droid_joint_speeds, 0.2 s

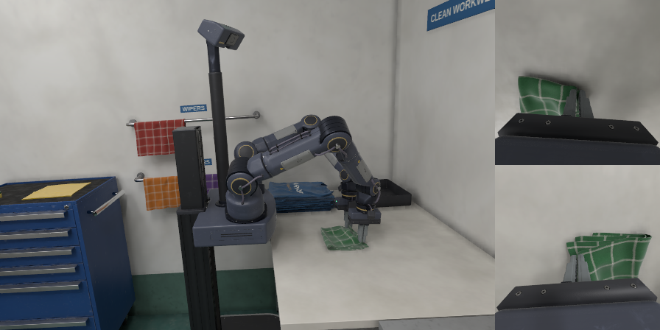R joints 6 61 16 88 -44 45 -51, 505 -112 827, -6 9 -99, -100 0 6, 2. L joints 4 69 29 86 -58 51 -31, 492 24 826, -6 -9 -99, 100 5 -6, 6. Torso joints 578. Base. Camera 120 -1312 1420, -3 97 -22, 100 2 -7

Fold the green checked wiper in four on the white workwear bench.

[-0.01, -0.22, 0.08, 0.14, 0.09, 0.14, -0.03, 0.98, 0.02, -0.20, 0.10, 0.14, 0.14, 0.10, -0.02, 0.94, 0.001, 0.000, 0.000, 0.00]
